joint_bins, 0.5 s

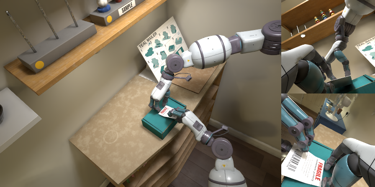R joints 115 33 -99 83 -64 50 137, 791 -3 951, 0 3 -100, 14 99 3, 21, tips 21 37 153, 30 78 154, 6 78 154. L joints 33 14 -37 126 -55 -52 61, 681 14 977, 87 -1 -50, -50 -11 -86, 17, tips 21 -39 153, 30 -77 155, 6 -77 154. Torso joints 449. Base. Camera 381 412 1722, 54 -39 -74, -70 -70 -14

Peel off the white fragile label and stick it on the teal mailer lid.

133 130 129 132 128 131 132 55 128 129 128 128 128 128 128 128 128 130 129 129 127 132 130 128 35 128 128 128 128 128 128 128 128 128 128 128 128 128
